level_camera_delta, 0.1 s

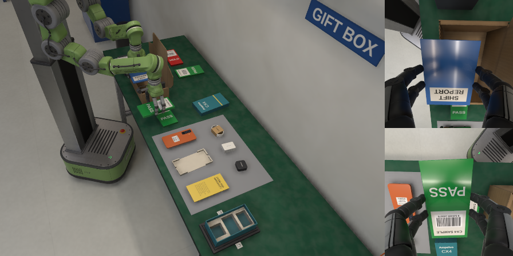R -131 1019 1095, 0 100 -2, -48 1 88, 81, tips 18 -50 147, 18 47 147, -18 47 147, -18 -50 147. L -248 994 1339, 0 100 0, 90 0 43, 99, tips 18 59 148, 18 -56 147, -18 -57 147, -18 58 146. Base. Camera 1133, 4 73 68, 100 -5 0

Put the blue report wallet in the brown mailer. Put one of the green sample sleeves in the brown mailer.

R496499515500489500486t500506500i500485500m500485499r500519499 L533510503500500500485t500493501i500516501m500516501r500480501 B500500500
